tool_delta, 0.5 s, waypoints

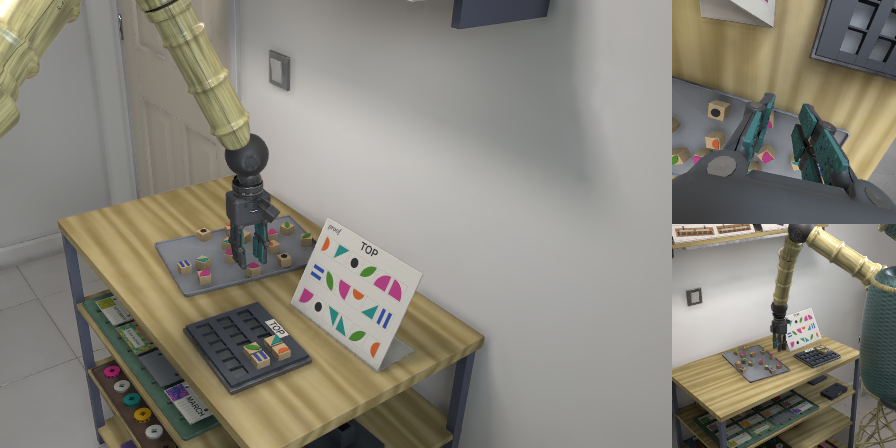R -153 743 1226, 1 100 0, -86 1 -51, 34. Base. Camera 825, 2 47 88, 100 -4 0

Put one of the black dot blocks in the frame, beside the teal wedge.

R443394518500499503500 B500500500
